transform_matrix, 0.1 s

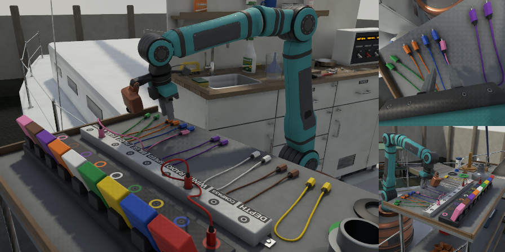R 552 -377 88, -25 1 -97, 48 87 -12, 28. Camera 1389 131 436, -83 -42 -37, -46 89 0
matrix: -0.837 0.484 -0.254 0.552 0.498 0.867 0.012 -0.377 0.226 -0.116 -0.967 0.088; gripper: 0.028

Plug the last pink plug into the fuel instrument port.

matrix: -0.770 0.477 -0.424 0.540 0.484 0.869 0.098 -0.360 0.415 -0.130 -0.901 0.080
